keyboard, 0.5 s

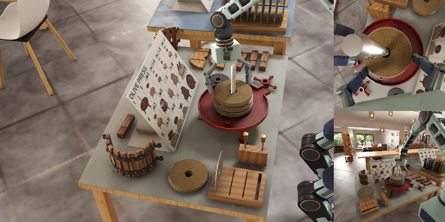R 138 1123 1270, 7 96 -27, -97 1 -25, 138. Base. Camera 1274, -6 69 72, 100 9 0

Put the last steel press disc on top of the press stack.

> a9 r48 s23 i2 e5 j1 x40
